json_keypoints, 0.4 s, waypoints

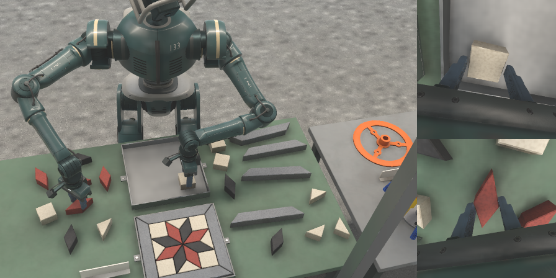R 498 -295 45, 0 0 -100, -63 -78 0, 40. L 400 101 49, 1 0 -100, -99 -16 -1, 63. Base. Camera 1531 1 1584, -65 10 -76, 8 100 6
{"right": {"points": [498.4, -295.4, 165.1, 517.3, -271.9, 45.2, 479.7, -318.2, 45.0]}, "left": {"points": [399.5, 101.6, 168.8, 359.3, 94.2, 48.5, 441.5, 107.9, 49.1]}, "base": [0.0, 0.0, 0.000]}

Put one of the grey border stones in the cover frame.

{"right": {"points": [495.0, -290.4, 212.8, 510.9, -270.3, 93.1, 480.3, -307.8, 92.5]}, "left": {"points": [399.0, 124.4, 200.6, 359.7, 117.5, 80.7, 438.1, 129.9, 80.6]}, "base": [-0.4, -0.1, 0.000]}
